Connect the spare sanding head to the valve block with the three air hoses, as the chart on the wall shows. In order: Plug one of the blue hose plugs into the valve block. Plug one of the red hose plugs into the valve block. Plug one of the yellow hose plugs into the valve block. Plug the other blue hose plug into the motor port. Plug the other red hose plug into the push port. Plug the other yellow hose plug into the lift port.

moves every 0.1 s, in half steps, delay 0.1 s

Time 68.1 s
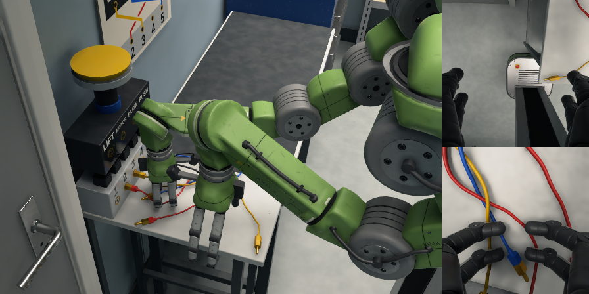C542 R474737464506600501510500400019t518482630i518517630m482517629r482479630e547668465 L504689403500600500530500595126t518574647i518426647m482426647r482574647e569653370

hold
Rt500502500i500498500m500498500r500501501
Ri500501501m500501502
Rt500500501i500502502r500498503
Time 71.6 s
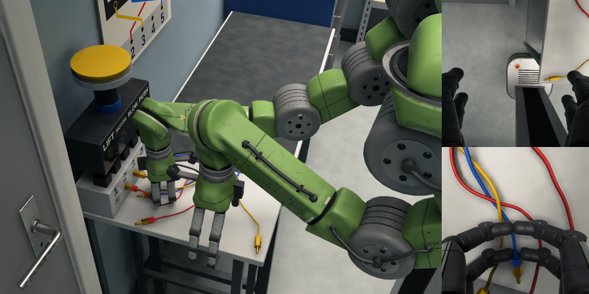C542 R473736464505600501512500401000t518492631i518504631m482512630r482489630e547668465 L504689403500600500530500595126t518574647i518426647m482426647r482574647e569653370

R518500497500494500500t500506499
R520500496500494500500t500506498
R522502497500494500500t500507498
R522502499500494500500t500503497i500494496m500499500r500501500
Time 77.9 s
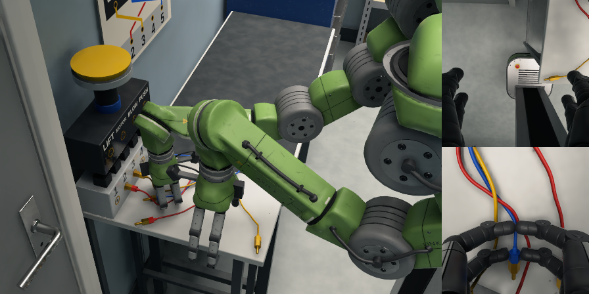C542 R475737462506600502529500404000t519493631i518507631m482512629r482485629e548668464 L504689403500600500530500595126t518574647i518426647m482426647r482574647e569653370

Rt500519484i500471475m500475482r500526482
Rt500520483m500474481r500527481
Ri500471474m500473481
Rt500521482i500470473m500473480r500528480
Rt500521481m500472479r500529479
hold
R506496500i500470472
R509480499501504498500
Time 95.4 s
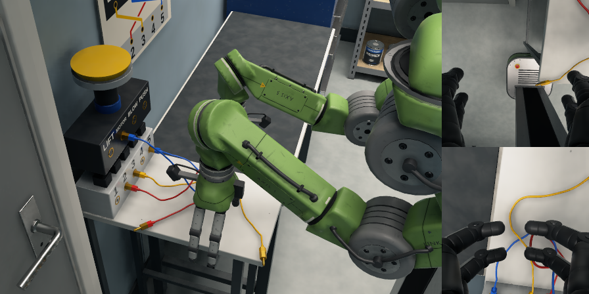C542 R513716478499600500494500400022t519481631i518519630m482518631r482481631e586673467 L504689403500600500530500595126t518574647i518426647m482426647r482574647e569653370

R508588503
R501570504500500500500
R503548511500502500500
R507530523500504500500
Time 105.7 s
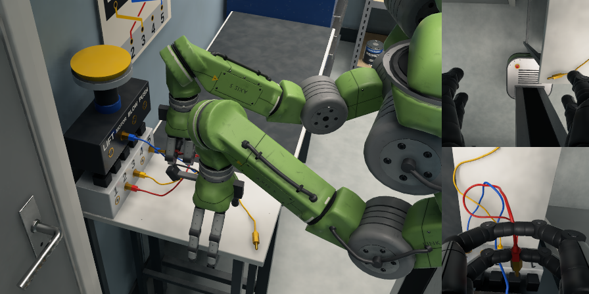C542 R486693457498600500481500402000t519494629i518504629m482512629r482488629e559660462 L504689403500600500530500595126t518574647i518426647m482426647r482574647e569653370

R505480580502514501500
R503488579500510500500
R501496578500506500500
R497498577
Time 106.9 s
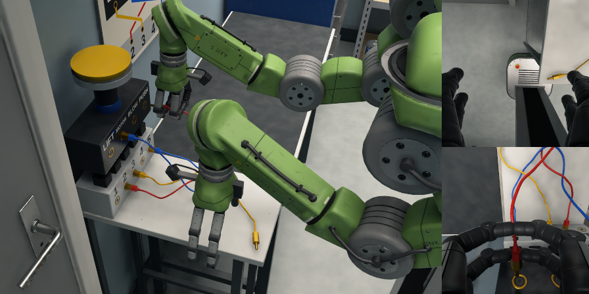C542 R478691491497600501470500405000t519494629i518504629m482512629r482488629e550656475 L504690403500600500530500595126t518574647i518426647m482426647r482574647e569653370

R503498499
hold
hold
hold
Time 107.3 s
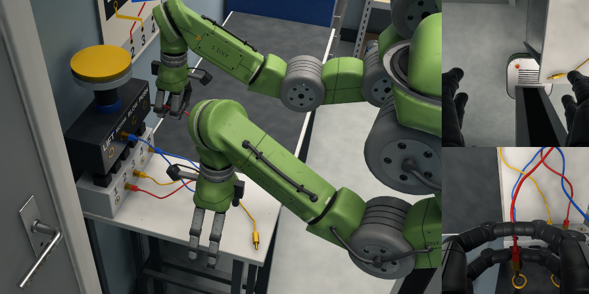C542 R478691491497600501470500405000t519494629i518504629m482512629r482488629e550656475 L504689403500600500530500595126t518574647i518426647m482426647r482574647e569653370

hold
R503498497
hold
hold
hold
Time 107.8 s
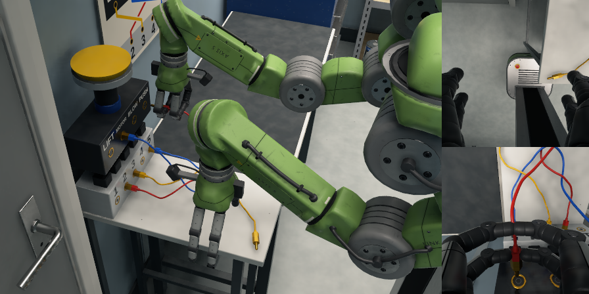C542 R478691491496600501470500405000t519494629i518504629m482512629r482488629e551656475 L504689403500600500530500595126t518574647i518426647m482426647r482574647e569653370

R494500500500502500500
R485502501501502498500
R480500502
R484500503500502500500e482488503
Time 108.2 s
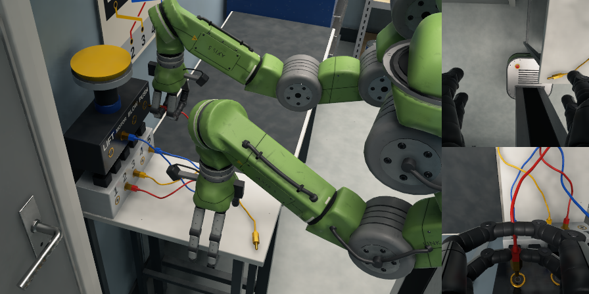C542 R476691491498600501469500405000t519494629i518504629m482512629r482488629e549656475 L504689403500600500530500595126t518574647i518426647m482426647r482574647e569653370

R486498504e489490503
R490496505499500502500e489496503
R495496503e493500502
Re496500501
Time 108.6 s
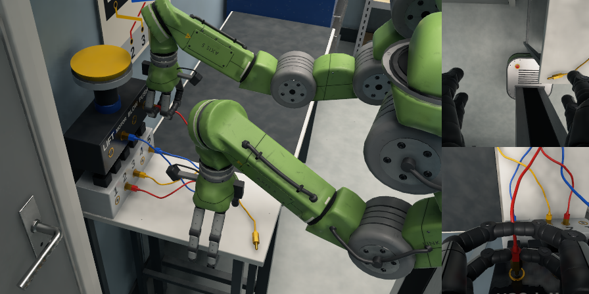C542 R473691491497600501469500405000t519494629i518504629m482512629r482488629e546654476 L504689403500600500530500595126t518574647i518426647m482426647r482574647e569653370

hold
hold
R490496505
R480496508
R473494510
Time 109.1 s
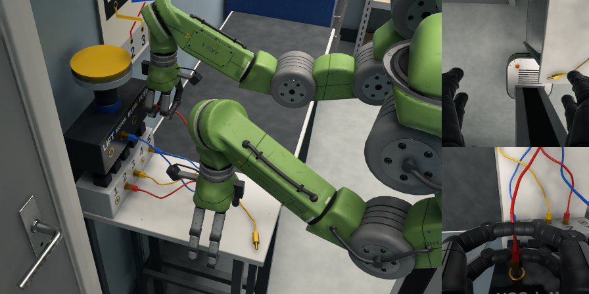C542 R472691492497600501469500405000t519494629i518504629m482512629r482488629e545654476 L504689403500600500530500595126t518574647i518426647m482426647r482574647e569653370

R472494509501500503500
R475494511
Rm500472478
Rr500529477
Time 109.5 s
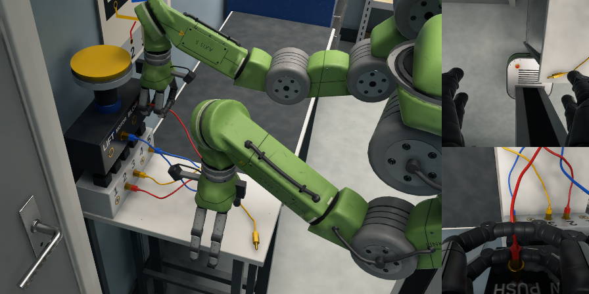C542 R469691493497600501469500405000t519494629i518504629m482512629r482488629e542653477 L505689403500600500530500595126t518574647i518426647m482426647r482574647e569653370

hold
hold
R492496504
R497498501
R504498499
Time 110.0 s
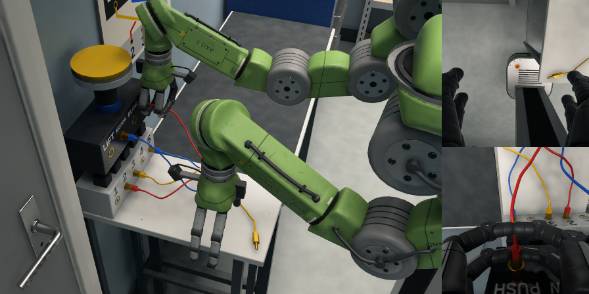C542 R469691493496600501469500405000t519494629i518504629m482512629r482488629e542653477 L505689403500600500530500595126t518574647i518426647m482426647r482574647e569653370

R509498499
R509498497
hold
hold
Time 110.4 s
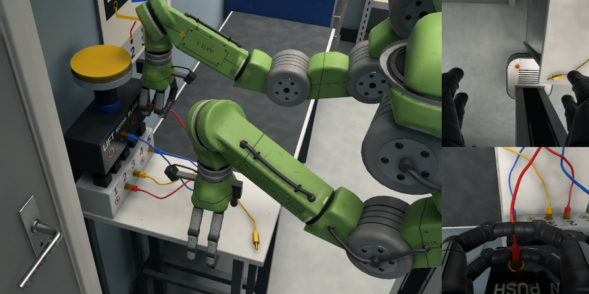C542 R469691493496600501469500405000t519494629i518504629m482512629r482488629e543654477 L503690403500600500530500595126t518574647i518426647m482426647r482574647e569653370

hold
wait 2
R504496499
hold
hold
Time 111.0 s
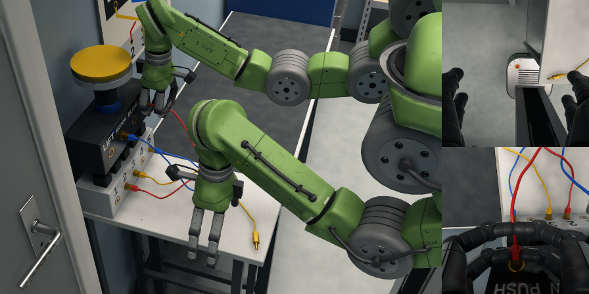C542 R469691493497600501469500405000t519494629i518504629m482513629r482488629e543653477 L504689403500600500530500595126t518574647i518426647m482426647r482574647e569653370

hold
R503498499
hold
hold
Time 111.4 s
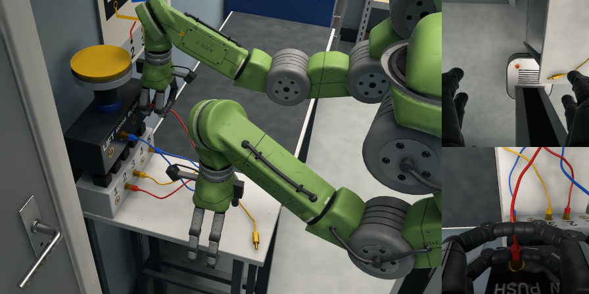C542 R469691493497600501469500405000t519494629i518504629m482513629r482488630e543653477 L504689403500600500530500595126t518574647i518426647m482426647r482574647e569653370

hold
hold
R504498499500500500500t500516487i500475479m500474480r500526479 L484498505
Rt500505495i500489491m500485491r500515490 L465498511500498500500
Rt500492500i500508500m500500499r500499499 L454498512500494500500
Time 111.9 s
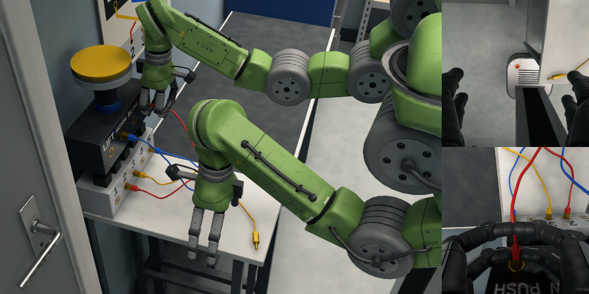C542 R469691493497600501469500405000t519494629i518504629m482513629r482488630e543653477 L503690404500600500530500595126t518574647i518426647m482426647r482574647e568653371

R504494499t500488502i500515502m500506501r500493501 L452498505499494502500
R519478494500496500500t500487502i500518502m500507501r500492501 L450498498501492503500
R538462487500490500500t500491502i500515502m500507502r500492502 L449498496501490503500
R564472473500480500500t500497501i500505501m500503501r500497501 L446498490500490500500
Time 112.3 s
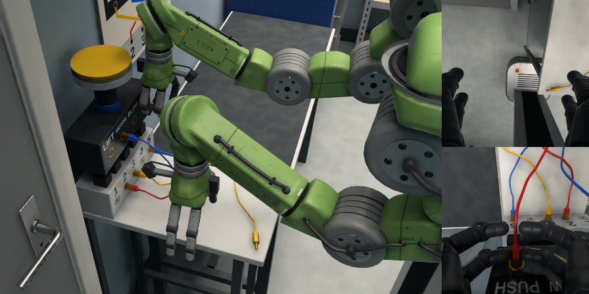C542 R471689492497600501470500405015t519484630i518515630m482516630r482484630e544653477 L492689405500600500526500597126t518574647i518426647m482426647r482574647e558652375

R581496460500470500500t500501500i500500501 L448498485499488502500
R589516454501466498500i500497500m500499500r500501500 L455498477501488503500
R590526452499464496500 L463498471501488503500
R588532451499464496500 L475498466499488502500
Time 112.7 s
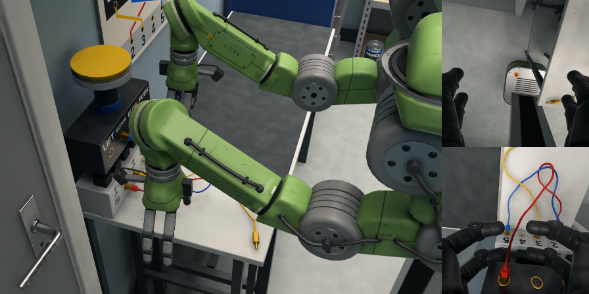C542 R483686486495600501485500401023t519481631i518520631m482519631r482481631e559654472 L482690403501600500518500598126t518574647i518426647m482426647r482574647e549652378

R588534451499462497500 L486498466499488502500
R588534451499462497500 L492498466499488502500
R588534451499462496500 L494498468499490502500
R586536451501462496500 L495500471499492502500
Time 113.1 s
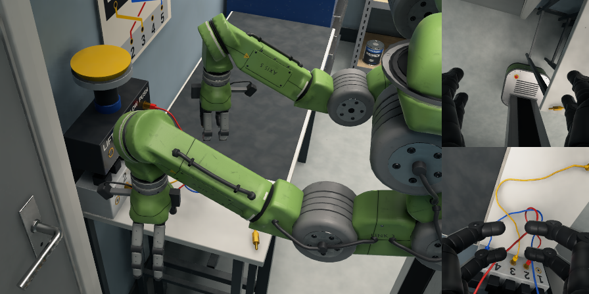C542 R504694475496600500515500401021t519482630i518519631m482519631r482481631e577660468 L477689395500600500509500600126t518574647i518426647m482426647r482574647e547652376

R584536450501460498500 L497500478500492500500
R580536449499456497500 L499500485
R577538446499452496500 L499498489
R570542443499444496500 L500498494499498502500
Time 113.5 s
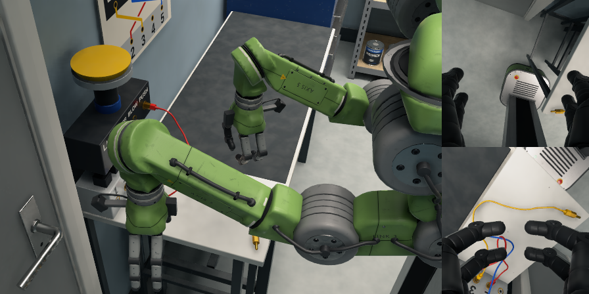C542 R521701465497600500543501410021t519482630i518519631m482518631r482481631e596664466 L476690390500600500503499600126t518574647i518426647m482426647r482574647e547652375

R560544440501436498500
R537546439501428498500
R514546439501420498500
R487546443501416498500
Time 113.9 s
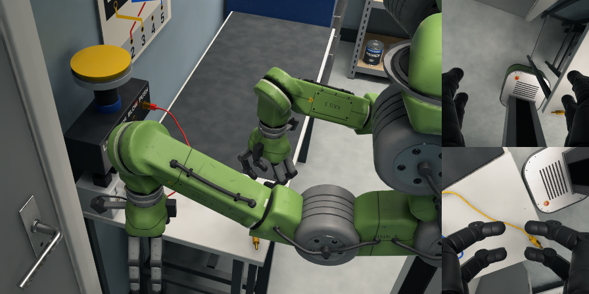C542 R533709454499600500574501433021t519482630i518519631m482518631r482481631e606667468 L475689389500600500502500600126t518574647i518426647m482426647r482574647e547652375

R475548449501420498500
R475548462500436500500
R483544475497454501500
R491526489497476501500 L504498501
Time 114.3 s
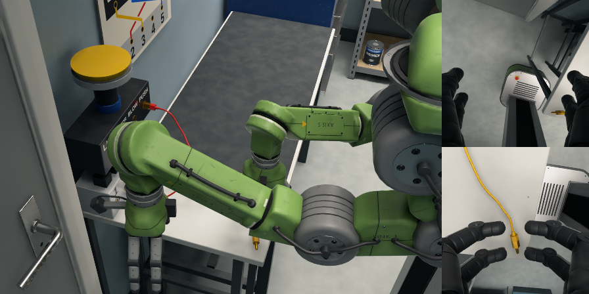C542 R530721442501600502600499490021t519482630i518518631m482518631r482481631e601670467 L475690389500600500503500600126t518574647i518426647m482426647r482574647e547652375

R499508497499492502500
hold
hold
hold
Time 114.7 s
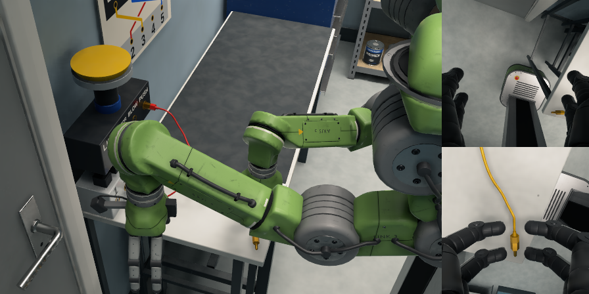C542 R528724440500600501600500501021t519482630i518518631m482518631r482481631e600671467 L475689389500600500503500600126t518574647i518426647m482426647r482574647e547652375

hold
L503498499
hold
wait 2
R501526492
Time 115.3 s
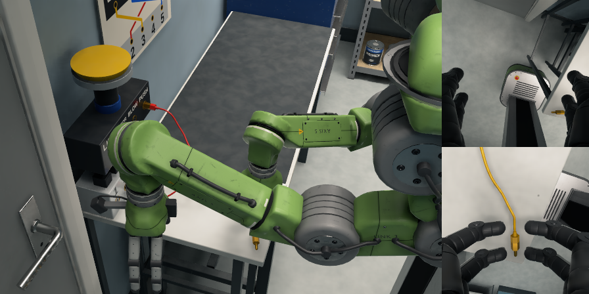C542 R528724440500600501600500501021t519482630i518518631m482518631r482481631e600671467 L475689389500600500503500600126t518574647i518426647m482426647r482574647e547652375

R499550485
R500552487
R502542494
R503534499
